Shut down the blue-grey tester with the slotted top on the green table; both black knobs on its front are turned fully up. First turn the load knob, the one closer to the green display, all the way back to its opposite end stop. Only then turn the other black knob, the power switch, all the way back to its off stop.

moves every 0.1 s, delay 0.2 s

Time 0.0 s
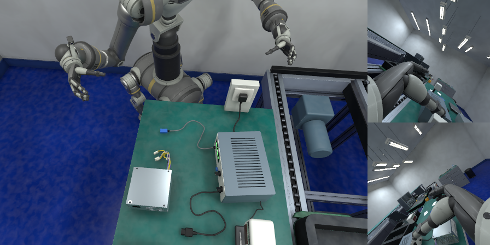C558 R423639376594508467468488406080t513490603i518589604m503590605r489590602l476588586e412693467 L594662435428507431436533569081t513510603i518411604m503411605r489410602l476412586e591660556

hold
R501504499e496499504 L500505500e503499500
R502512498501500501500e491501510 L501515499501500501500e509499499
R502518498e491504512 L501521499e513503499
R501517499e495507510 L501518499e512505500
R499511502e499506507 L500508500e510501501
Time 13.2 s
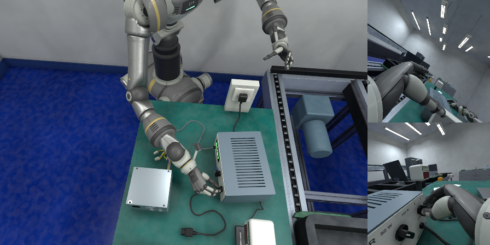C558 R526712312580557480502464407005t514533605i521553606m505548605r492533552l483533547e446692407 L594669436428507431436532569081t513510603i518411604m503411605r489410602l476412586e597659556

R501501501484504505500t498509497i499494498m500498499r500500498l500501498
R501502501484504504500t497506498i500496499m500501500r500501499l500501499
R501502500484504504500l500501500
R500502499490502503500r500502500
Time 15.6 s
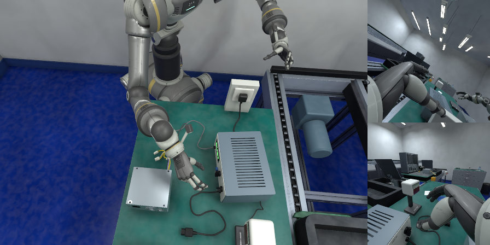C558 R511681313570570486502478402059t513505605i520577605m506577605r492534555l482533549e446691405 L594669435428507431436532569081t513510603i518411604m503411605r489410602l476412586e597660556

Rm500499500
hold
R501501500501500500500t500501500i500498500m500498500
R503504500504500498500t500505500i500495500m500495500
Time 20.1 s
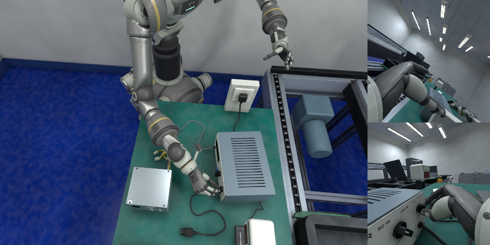C558 R527713312578559477503460408001t515532604i519548605m503542604r492534550l482533545e452695410 L594669435428507431436532570081t513510603i518411604m503411605r489410602l476412586e597660556

R501499501483503504500
R502500500484504504500
R504500502483503503500t497530483i496487494m501489494r500501499l500501499
R504500503484501501500i495489495e500498497
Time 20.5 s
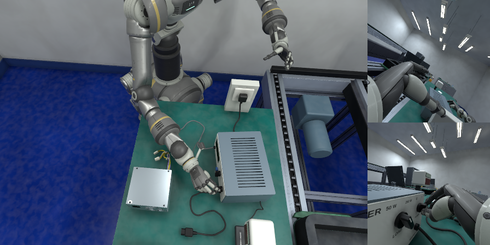C558 R526713312572556459503439421001t515531604i521546605m503543604r491535548l482534543e451697412 L594670435428507431436532570081t513510603i518411604m503411605r489410602l476412586e597660556

R504500501490499500500
R502499499t497528485i497484493
hold
hold
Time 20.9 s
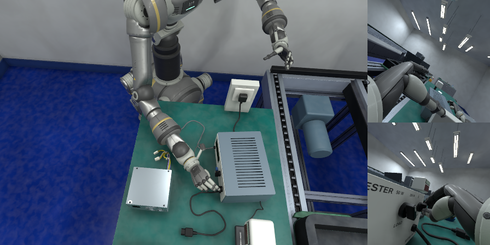C558 R526714312569548446502424435000t515533604i519548605m504533599r491536547l482535543e451697413 L594669435428507431436532569081t513510603i518411604m503411605r489410602l476412586e597659556

R500498498504500501500t498521490i502485493m500501500
R498497498508501501500t499508497i502493498
R496495500510501500500t501500500i501501500
R494491503511500500500t500500499
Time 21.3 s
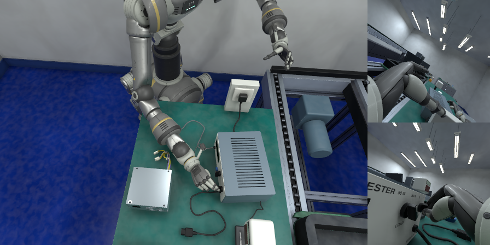C558 R527713313569549447503425434000t513533604i515548605m504532598r491536547l482535543e451697413 L594669435428507431436532570081t513510603i518411604m503411605r489410602l476412586e597659556

R491486505511499500500t500500499i499502500m501502501
R489483505511500501500t499500499m501503501e500506509
R488477504512500501500t499498500i499504500m502507502r500500501l500500501e501504506
R487470502514500501500t499493501i502507500m502515505r500498503e502500500
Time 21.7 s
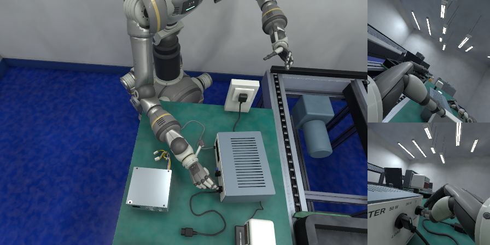C558 R525710314569557455503436423000t514531604i516549605m504533598r491536547l482535543e452700417 L594669435428507431436532570081t513510603i518411604m503411605r489410602l476412586e597659556

R485462499514500501500t499490501i503510500m501517505r500499505l500499503e495493489
R483460495513500501500t499488501i503511500m500520506r500499503l501498505e487487479
R482462492513500501500t499487501i502511500m499518504r500500502e487484475
R483465491512500500500t499487500i502511500m499518502r500500502l500500503
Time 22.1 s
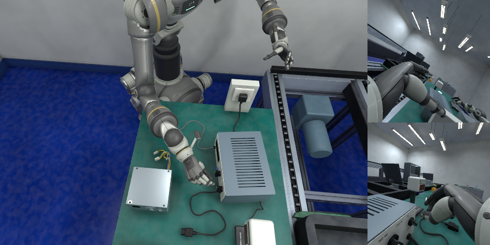C558 R519697315568566468503453412012t513526604i518556606m506544601r492534550l482535544e452699417 L594669435428507431436532569081t513510603i518411604m503411605r489410602l476412586e597659556

R485471492508500500500t500488500i501511500m499516501l500500501
R488480494505500500500t500488500i500512500m500514500r500500502l500500502
R494490496503500500500t500491500m501510500r500500502
Ri499504500
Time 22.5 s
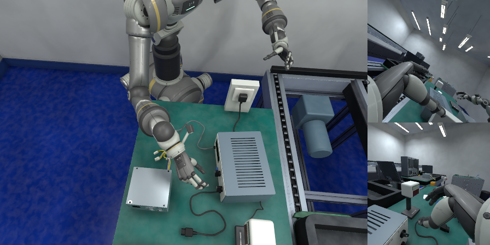C558 R511682312568570479503468405044t512511605i520569606m505566605r492534553l482533548e447692407 L594670435428507431436532569081t513510603i518411604m503411605r489410602l476412586e597660556

R500500500r500500502
Ri500499500m500501500
hold
hold
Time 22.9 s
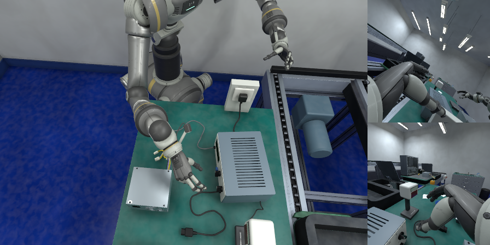C558 R510679311568571481503471404061t512503605i520577606m506576605r492534555l482533550e446691405 L594670435428507431436532570081t513510603i518411604m503411605r489410602l476412586e597660556

hold
hold
hold
hold
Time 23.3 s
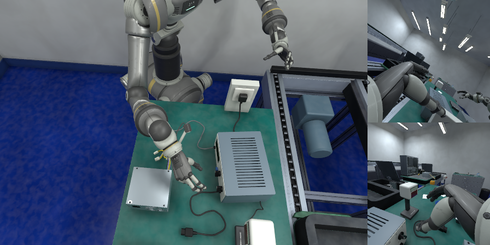C558 R510679311568571480503471404061t512502605i520577606m505576605r492534556l482533550e446691405 L594670435428507431436532570081t513510603i518411604m503411605r489410602l476412586e597660556

hold
hold
hold
hold
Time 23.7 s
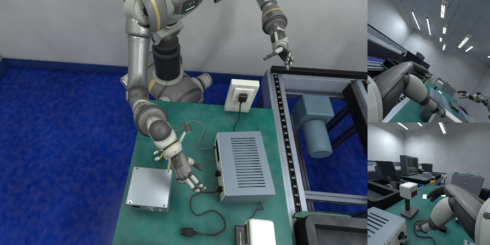C558 R510679311568571480503471404062t512502605i520577606m505576605r492534556l482533550e446691405 L594670435428507431436532570081t513510603i518411604m503411605r489410602l476412586e597660556

done
